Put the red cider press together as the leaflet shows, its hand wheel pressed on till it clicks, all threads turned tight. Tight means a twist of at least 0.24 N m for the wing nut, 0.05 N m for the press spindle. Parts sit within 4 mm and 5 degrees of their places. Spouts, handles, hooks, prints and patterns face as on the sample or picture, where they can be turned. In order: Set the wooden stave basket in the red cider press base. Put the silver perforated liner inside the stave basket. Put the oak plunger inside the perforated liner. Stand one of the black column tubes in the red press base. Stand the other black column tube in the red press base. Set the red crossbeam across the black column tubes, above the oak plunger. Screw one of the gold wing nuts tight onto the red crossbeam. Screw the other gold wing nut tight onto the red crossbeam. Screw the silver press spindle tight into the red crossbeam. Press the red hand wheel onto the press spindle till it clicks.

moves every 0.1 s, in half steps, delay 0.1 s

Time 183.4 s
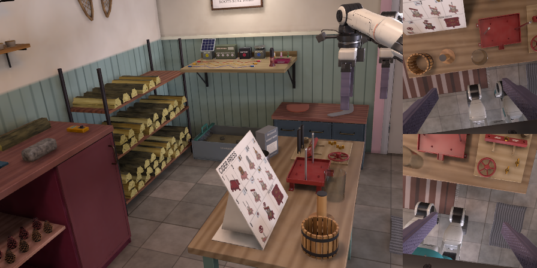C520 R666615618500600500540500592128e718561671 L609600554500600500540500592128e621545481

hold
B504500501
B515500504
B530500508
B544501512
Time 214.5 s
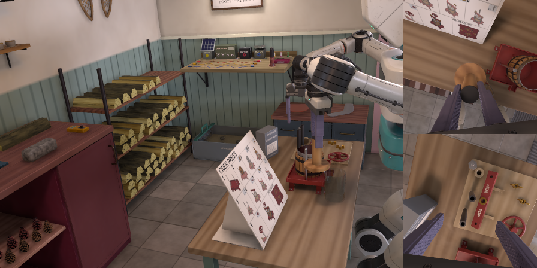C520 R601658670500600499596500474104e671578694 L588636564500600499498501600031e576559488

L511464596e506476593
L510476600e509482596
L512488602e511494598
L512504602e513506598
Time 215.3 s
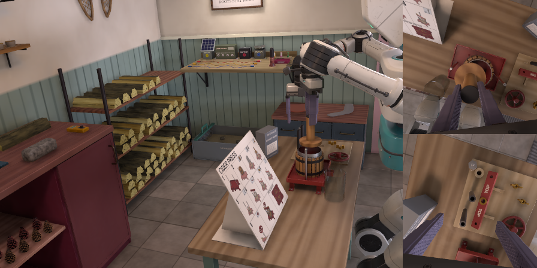C520 R601658670500600499596500474104e671578694 L593634604500600499498501600031e580557530

L500524518
L500512508
hold
hold
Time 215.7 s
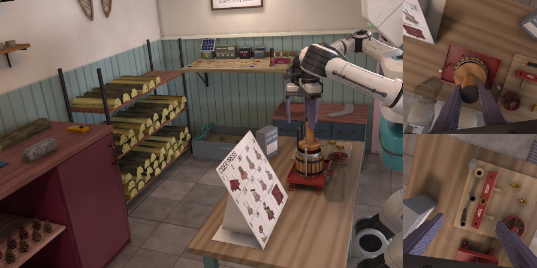C520 R601658670500600499596500474104e671578694 L594639608500600500498500600031e581560535

hold
L498506500
L500514502
L500516500
L500516500
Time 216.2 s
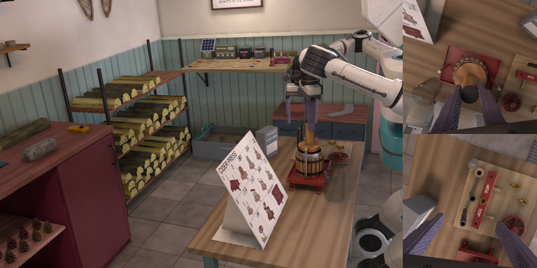C520 R601658670500600499596500474104e672578694 L594641608500600500498500600031e581561535

L500514500
L500512500
L500506500
hold
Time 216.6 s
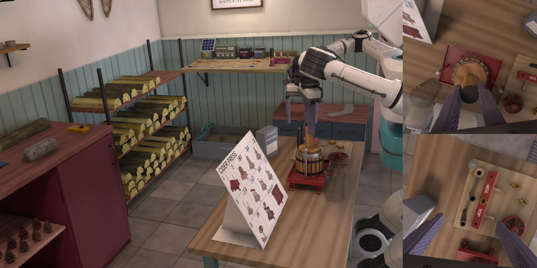C520 R601658670500600499596500474104e672578694 L594644608500600500498500600031e580562536

hold
L500508500
L500520500
L500538500
L500552500
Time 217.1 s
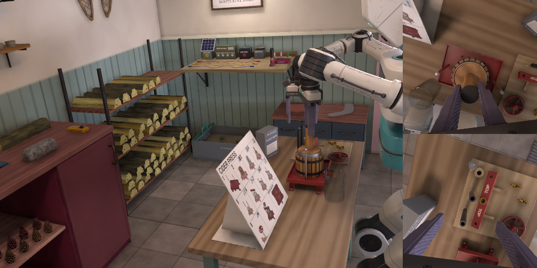C520 R601658670500600499596500474104e672578694 L593645608500600500498500600031e580564536

L500562498
L502562498
L500554498
L500542500e499516506
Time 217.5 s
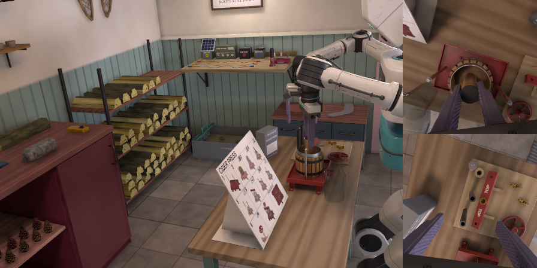C520 R601658670500600499596500474104e672578694 L594659608500600500498500600031e578570538

L500528500e501510506
L500518500e500506502
L500508500
hold
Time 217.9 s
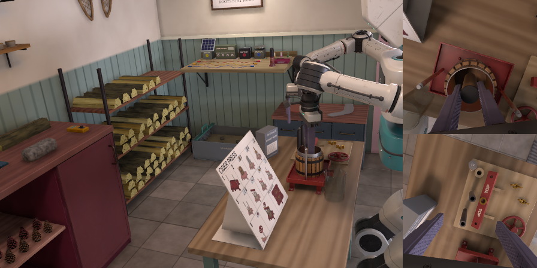C520 R601658670500600499596500474104e672578694 L594666608500600500498500600031e578573539

hold
L500502500500500500510
hold
hold
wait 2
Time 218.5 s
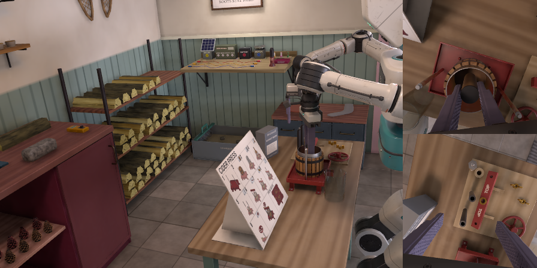C520 R601658670500600499596500474104e672578694 L594666608500600499498501600032e578573540

hold
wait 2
R500496500 L500496500
R500484500e498484500 L500486500e498484498
R500468500e498468500 L500470500e498468498
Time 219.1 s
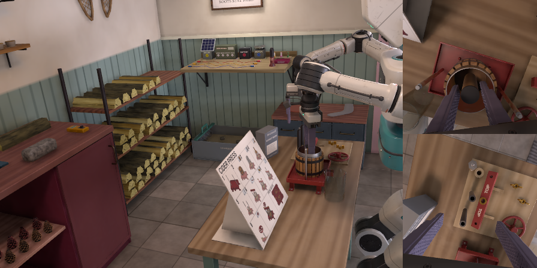C520 R601658670500600499596500474104e672578694 L594666608500600499498501600041e578573540

R500456500e498456500 L500456500e500456498
R500448500e500456500 L500448500e501452496
R500450500e500456500 L500448500e501452496
R502458500e498458500 L502456500e500458498
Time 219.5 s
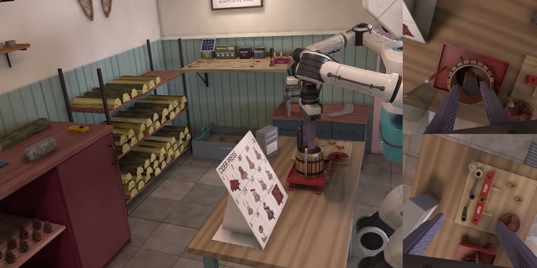C520 R601648670500600499596500474104e672570694 L593657608500600500498500600041e578564539

R500460500e498460500 L502460500e500460500
R500460500e498460500 L500462500e500460500
R500462500e498460500 L500462500e500460500
R500464500e498460500 L500462500e498460500
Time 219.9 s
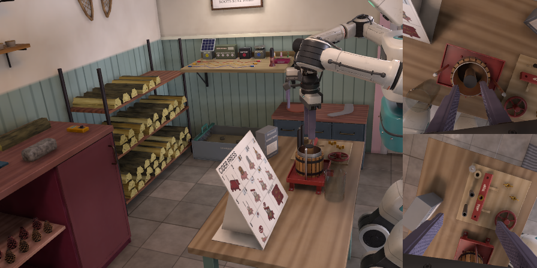C520 R601639670500600499596500474104e672561694 L594648608500600500498500600041e578555539

R500470500e498460500 L500470500e498462500
R500484500 L500484500e500478502
R500496500
hold
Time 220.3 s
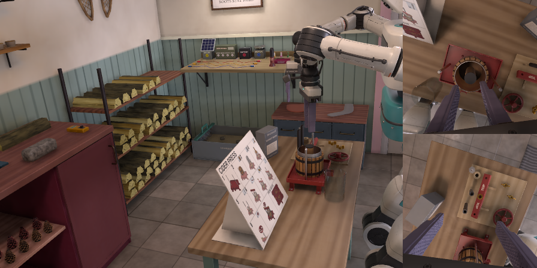C520 R601633670500600499596500474104e671553694 L594642608500600500498500600041e578548540

hold
hold
R498506500502500500486 L497490495502500500500
R496518499502500498460 L491480484
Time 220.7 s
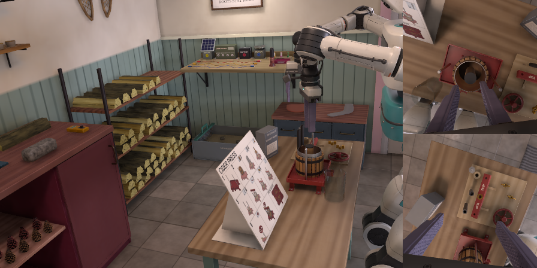C520 R601633670500600499596500474104e671553694 L594642608500600499498501600041e578548540

R495534495502500498460 L479474463
R491548494500500500460 L469474443
R487564493500500502460 L459482422
R487574493500500500471 L452494407
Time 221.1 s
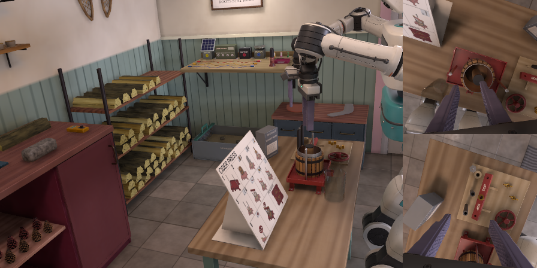C520 R600638670501600501596500474076e668555694 L591638603500600500498500600041e575545531

R489570492 L447502399e483490403
R491558494 L447502399e490492400
R495540497 L448502402e496498401
R496522497 L448504402e501502402
